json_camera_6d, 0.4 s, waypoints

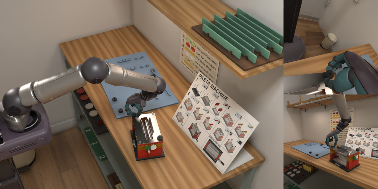R -37 98 1663, 1 77 64, -91 -26 32, 18, tips 15 31 124, 24 63 125, 6 64 124, -10 40 61, -21 40 55. Base. Camera 1290, -1 -76 -65
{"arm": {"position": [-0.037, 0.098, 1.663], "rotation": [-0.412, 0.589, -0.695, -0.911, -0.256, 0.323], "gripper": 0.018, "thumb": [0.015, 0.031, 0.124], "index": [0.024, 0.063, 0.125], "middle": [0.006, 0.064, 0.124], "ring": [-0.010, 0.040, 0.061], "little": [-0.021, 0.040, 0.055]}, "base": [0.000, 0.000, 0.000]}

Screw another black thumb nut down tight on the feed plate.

{"arm": {"position": [-0.038, 0.099, 1.662], "rotation": [-0.988, 0.105, -0.116, -0.156, -0.639, 0.753], "gripper": 0.004, "thumb": [0.016, 0.042, 0.121], "index": [0.023, 0.057, 0.123], "middle": [0.006, 0.060, 0.124], "ring": [-0.010, 0.041, 0.057], "little": [-0.021, 0.041, 0.053]}, "base": [0.000, 0.000, 0.000]}
